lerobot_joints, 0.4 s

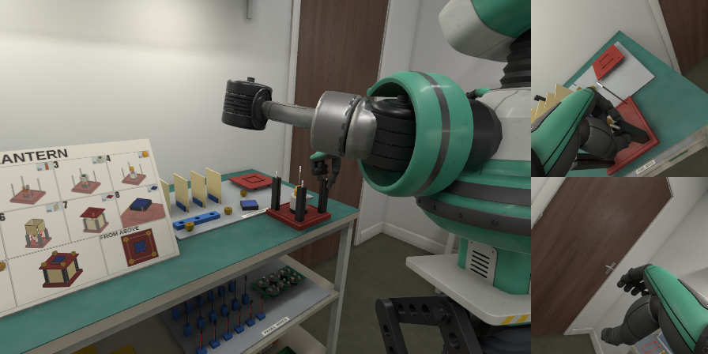R joints 68 95 -48 120 -134 35 -128, 567 -381 331, 64 -1 -77, 77 0 64, 71, tips 15 4 125, 21 90 125, 4 90 125, -12 90 122, -27 91 109. L joints 108 52 -105 129 54 -91 106, 462 162 120, 1 1 -100, -89 -45 -1, 8, tips 15 -30 124, 16 -61 126, 7 -45 63, -10 -43 55, -22 -42 51. Torso joints 225. Base. Camera -384 502 416, 94 -17 -30, -16 -99 4
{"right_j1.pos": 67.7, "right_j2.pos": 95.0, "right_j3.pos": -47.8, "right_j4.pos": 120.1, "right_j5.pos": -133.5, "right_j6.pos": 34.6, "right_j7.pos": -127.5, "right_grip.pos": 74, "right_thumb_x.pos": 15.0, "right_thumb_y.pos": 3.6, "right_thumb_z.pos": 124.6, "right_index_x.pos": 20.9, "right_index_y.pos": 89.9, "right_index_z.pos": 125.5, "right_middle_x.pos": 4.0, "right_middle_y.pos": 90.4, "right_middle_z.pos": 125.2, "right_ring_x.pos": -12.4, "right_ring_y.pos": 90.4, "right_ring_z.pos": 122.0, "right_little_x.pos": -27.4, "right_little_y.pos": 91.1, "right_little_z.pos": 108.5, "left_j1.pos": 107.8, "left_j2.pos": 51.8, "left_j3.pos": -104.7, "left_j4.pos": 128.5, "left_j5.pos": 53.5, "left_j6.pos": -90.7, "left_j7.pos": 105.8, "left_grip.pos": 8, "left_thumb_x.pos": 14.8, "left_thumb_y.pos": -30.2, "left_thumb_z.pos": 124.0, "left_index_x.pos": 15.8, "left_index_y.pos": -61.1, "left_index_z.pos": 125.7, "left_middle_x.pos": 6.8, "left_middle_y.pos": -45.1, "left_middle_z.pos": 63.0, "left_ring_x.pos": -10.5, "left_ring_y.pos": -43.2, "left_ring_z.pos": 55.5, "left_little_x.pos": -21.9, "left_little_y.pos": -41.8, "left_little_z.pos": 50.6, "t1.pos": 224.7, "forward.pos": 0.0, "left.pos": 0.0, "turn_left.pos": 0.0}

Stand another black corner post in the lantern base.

{"right_j1.pos": 67.7, "right_j2.pos": 95.0, "right_j3.pos": -47.7, "right_j4.pos": 120.1, "right_j5.pos": -133.5, "right_j6.pos": 34.6, "right_j7.pos": -127.5, "right_grip.pos": 74, "right_thumb_x.pos": 15.5, "right_thumb_y.pos": 4.6, "right_thumb_z.pos": 124.3, "right_index_x.pos": 20.9, "right_index_y.pos": 90.1, "right_index_z.pos": 125.5, "right_middle_x.pos": 4.0, "right_middle_y.pos": 90.5, "right_middle_z.pos": 125.2, "right_ring_x.pos": -12.4, "right_ring_y.pos": 89.7, "right_ring_z.pos": 122.0, "right_little_x.pos": -27.7, "right_little_y.pos": 92.8, "right_little_z.pos": 108.3, "left_j1.pos": 107.8, "left_j2.pos": 51.8, "left_j3.pos": -104.7, "left_j4.pos": 128.5, "left_j5.pos": 53.6, "left_j6.pos": -90.6, "left_j7.pos": 105.8, "left_grip.pos": 18, "left_thumb_x.pos": 15.2, "left_thumb_y.pos": -23.7, "left_thumb_z.pos": 124.1, "left_index_x.pos": 14.8, "left_index_y.pos": -68.9, "left_index_z.pos": 125.2, "left_middle_x.pos": 6.8, "left_middle_y.pos": -45.6, "left_middle_z.pos": 66.0, "left_ring_x.pos": -10.5, "left_ring_y.pos": -42.2, "left_ring_z.pos": 57.0, "left_little_x.pos": -21.9, "left_little_y.pos": -40.8, "left_little_z.pos": 51.6, "t1.pos": 224.7, "forward.pos": 0.0, "left.pos": -0.1, "turn_left.pos": 0.0}
